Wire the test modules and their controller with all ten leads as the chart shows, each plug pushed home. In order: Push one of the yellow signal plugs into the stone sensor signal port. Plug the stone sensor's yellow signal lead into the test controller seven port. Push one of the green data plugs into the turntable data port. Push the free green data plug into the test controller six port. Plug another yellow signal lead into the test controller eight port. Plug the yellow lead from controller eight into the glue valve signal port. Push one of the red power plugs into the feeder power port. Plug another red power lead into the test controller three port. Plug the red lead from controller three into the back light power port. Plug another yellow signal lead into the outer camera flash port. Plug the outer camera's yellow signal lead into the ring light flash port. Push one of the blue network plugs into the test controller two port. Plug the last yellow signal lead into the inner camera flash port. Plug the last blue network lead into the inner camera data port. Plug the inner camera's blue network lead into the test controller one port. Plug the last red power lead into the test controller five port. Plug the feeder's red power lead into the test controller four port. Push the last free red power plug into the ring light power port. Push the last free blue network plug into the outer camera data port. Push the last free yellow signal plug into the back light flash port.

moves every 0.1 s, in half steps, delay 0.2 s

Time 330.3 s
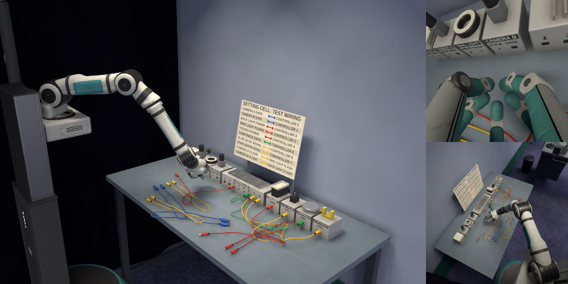C520 R483708709519564574485577438021t500481647i517494646m511515647r489515646l483494646e410587672

R416506563484450501500
R418514562483448499500
R424518560483450499500
R444520550487460498500
R464520534491472497500
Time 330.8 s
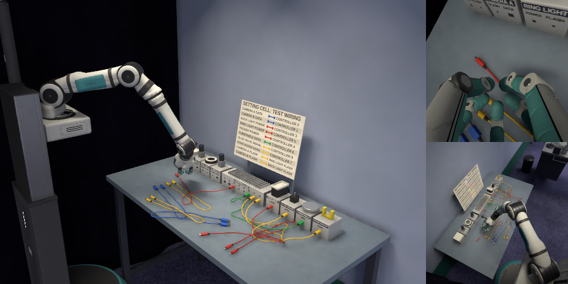C520 R461711725487575565516566427021t500481647i517494646m511515647r489515646l482494646e411581684

R482514516496486499500
hold
R498498501500498500500
hold
hold
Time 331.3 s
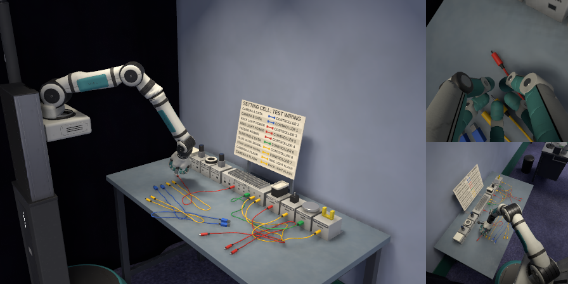C520 R455715731477579557529562427021t500481647i517494646m511515647r489515646l482494646e411581692

hold
hold
R495520525500496500500t500499500i502499500m501502500r499501500l498500500
R492540548500492500500
R489552562500490500500
R492548557500492500500
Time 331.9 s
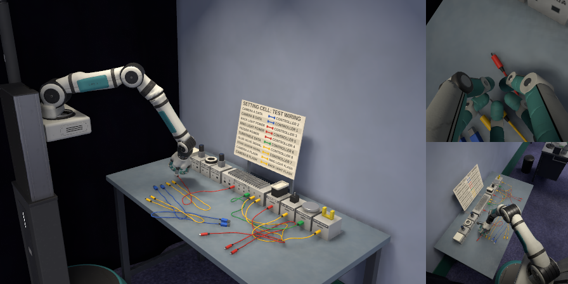C520 R454718735476579556531562428022t500481647i518494646m511515647r489516646l482494646e411583694

R492538536
R496526514
R497514503501500498500
hold
R496506501r500503502
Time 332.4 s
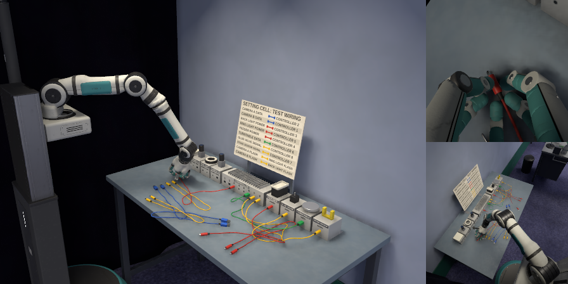C520 R453728745473579555534561429021t500480647i519493646m511514645r488514645l481494646e412595701

Rm502504502r500504502
Rt500504500i497501500m500501502r501502502l503501500
Rt500506500i494502500m498498502r503499502l506502500
Rt500506500i491503500m498500502r502500502l509503500
Rt500506500i495502500m498499502r503499502l505501500
Ri495502500m500503501r500503501l505501500
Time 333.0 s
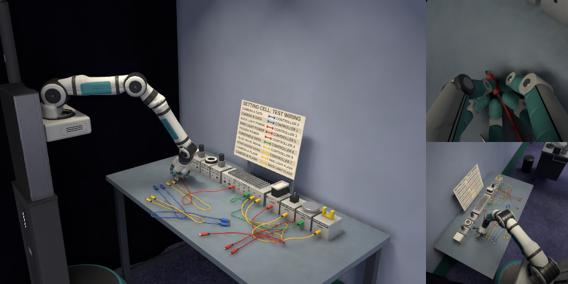C520 R453728745473579555535561429012t500485647i516495647m509510645r490510645l484495647e412595701

Rt500504498i495502497m496498498r504498498l505502497
Rt500507496i491503495m494494496r506494496l510503495
Rl509503495
Rr506495497
R498500499
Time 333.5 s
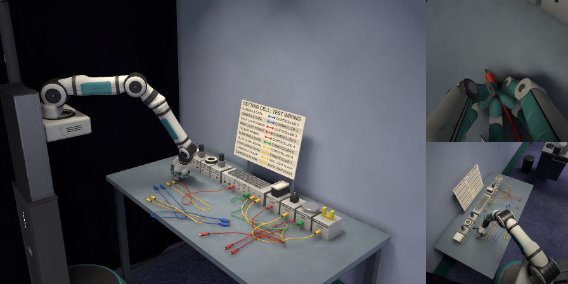C520 R453729745473579555535561429006t500490646i511496646m508508645r492508645l489496646e412595701

R498502499t500500499i499501499m499501500r501502500l501501499
Rt500504498i494502497m496497498r504497498l506503497
Ri492503496m495496497r505496497l508503496
hold
R496498499i493503496
R496494499t500505497
R498488499
R500478500
